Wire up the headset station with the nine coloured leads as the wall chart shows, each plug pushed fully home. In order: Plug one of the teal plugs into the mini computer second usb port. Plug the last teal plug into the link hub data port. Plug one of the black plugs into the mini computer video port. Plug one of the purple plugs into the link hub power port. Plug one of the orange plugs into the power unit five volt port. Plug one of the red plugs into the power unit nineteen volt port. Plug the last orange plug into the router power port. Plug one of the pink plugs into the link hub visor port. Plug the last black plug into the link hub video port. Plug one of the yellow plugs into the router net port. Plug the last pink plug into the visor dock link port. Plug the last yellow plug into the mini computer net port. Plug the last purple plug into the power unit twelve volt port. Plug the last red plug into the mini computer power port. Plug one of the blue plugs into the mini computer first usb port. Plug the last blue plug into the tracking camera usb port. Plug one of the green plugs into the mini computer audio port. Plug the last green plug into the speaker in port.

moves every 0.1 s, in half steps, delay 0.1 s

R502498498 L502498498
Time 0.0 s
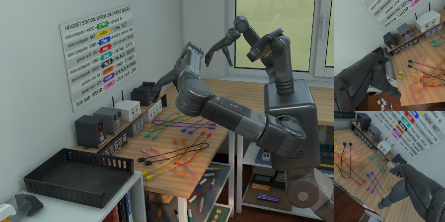C523 R557637726500600500402500521096t515488623i521606624m504606625r487607622l472604602e630648722 L493644629500600500598500479096t515512623i521394624m504394625r487393622l472396602e514613546

hold
R500498496
R498500496
R496502496500498502500
R494504496498498502500
R494506494496496502500
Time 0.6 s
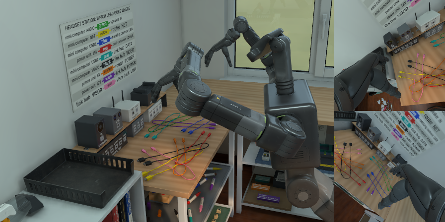C523 R556638726499600499402500520096t515488623i521606624m504606625r487607622l472604602e630648722 L493644629500600500598500479096t515512623i521394624m504394625r487393622l472396602e514613546

R492508493496496502500
R491510491496496504500
R489512491496496504500
R487516489494494504500e502514498 Le500500504
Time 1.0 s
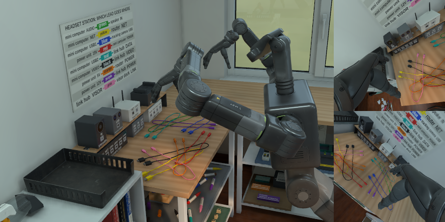C523 R554641725498600496402499517096t515488623i521606624m504606625r487607622l472604602e631649722 L493644629500600500598500479096t515512623i521394624m504394625r487393622l472396602e514613546

R485516489494494506500e502514498
R483518487491494507500e502516496
R481520485491492507500e506516496
R479524484489492507500e502518498 Le500500504
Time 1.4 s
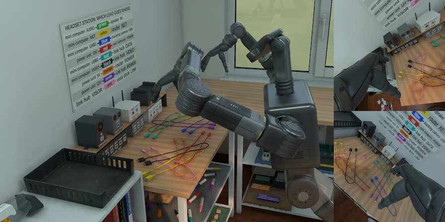C523 R551644723495599491401496514096t515488623i521606624m504606625r487607622l472604602e631651722 L493644629500600500598500479096t515512623i521394624m504394625r487393622l472396602e514613546

R477524482489492507500e500516498
R476524478487492507500e504520496
R474528474485490509500e504522496
R470528472485490511500e498524498
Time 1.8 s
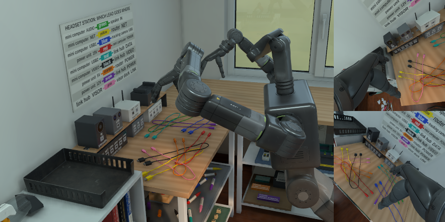C523 R545650718490598481401492507096t515488623i521606624m504606625r487607622l472604602e632655721 L493644629500600500598500479096t515512623i521394624m504394625r487393622l472396602e514613546

R468532470483490511500e496526498
R466530465481490511500e496526498 L500498496
R467526463481490513500e498530496
R465530459481490513500e490530497
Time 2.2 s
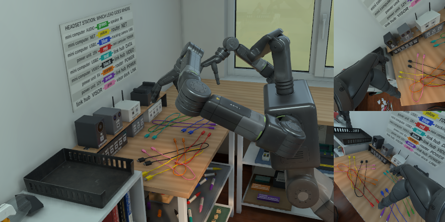C523 R538657712486594469401485502096t515488623i521606624m504606625r487607622l472604602e631661721 L493644629500600500598500479096t515512623i521394624m504394625r487393622l472396602e514613546

R461528457481492513500e488530497
R455528459483494513500e484526499
R451524462487496515500e482526499
R446524470495500516500e476522500
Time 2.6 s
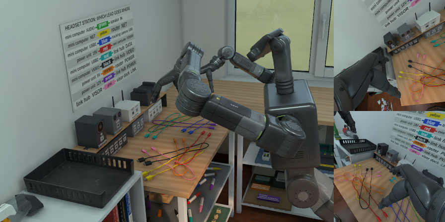C523 R529662703480588457403477499096t515488623i521606624m504606625r487607622l472604602e628666721 L493644629500600500598500479096t515512623i521394624m504394625r487393622l472396602e514613546

R440518477503504516500e478520500
R435516485513508519500e472512502
R430508493522512522500e470506504
R430500501530514524500e469498506
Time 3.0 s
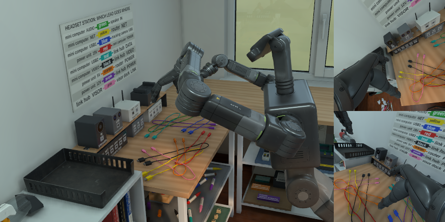C523 R517666701469587462406467501096t515488623i521606624m504606625r487607622l472604602e624667721 L493644629500600500598500479096t515512623i521394624m504394625r487393622l472396602e514613546

R428488503536514529500e469496506
R432476503542512533500e471492506
R436464497543510537500e473488506
R445456490545504539500e474488504
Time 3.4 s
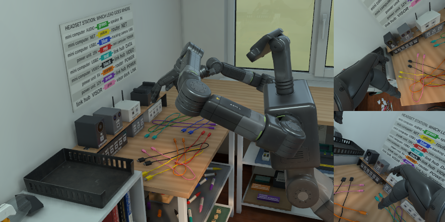C523 R501663702447584490415447496096t515488623i521606624m504606625r487607622l472604602e617665723 L493644629500600500598500479096t515512623i521394624m504394625r487393622l472396602e514613546

R451450480547498542500e480484504
R458446469547494542500e482480505
R467448459547490542500e486478505
R476446448547484542500e488476505
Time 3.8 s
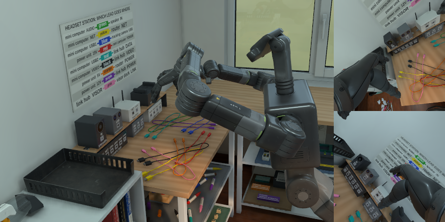C523 R491652698425566512434430474096t515488623i521606624m504606625r487607622l472604602e613662724 L493644629500600500598500479096t515512623i521394624m504394625r487393622l472396602e514613546

R487454439547478538500e490476503
R495458427547474536500e492476503
R504468422548472534500e496476504
R512482417548470530500e498476504
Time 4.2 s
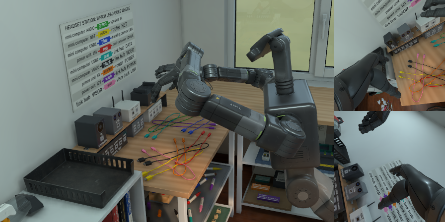C523 R489643685410540515459430442096t515488623i521606624m504606625r487607622l472604602e611657724 L493644629500600500598500479096t515512623i521394624m504394625r487393622l472396602e514613546

R520494415550466526500e500478502
R528504414553464522500e504478502
R536514414555462522500e500478500
R545520413562458525500e502480500
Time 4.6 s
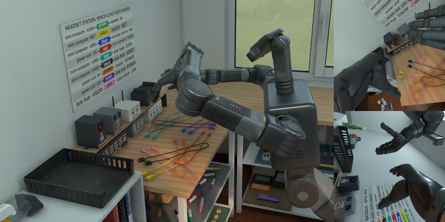C523 R493643668402520503487451414096t515488623i521606624m504606625r487607622l472604602e611653725 L493644629500600500598500479096t515512623i521394624m504394625r487393622l472396602e514613546

R553522412572454529500
R559526414586452536500
R564526423595450545500
R565528433600448554500e500482502
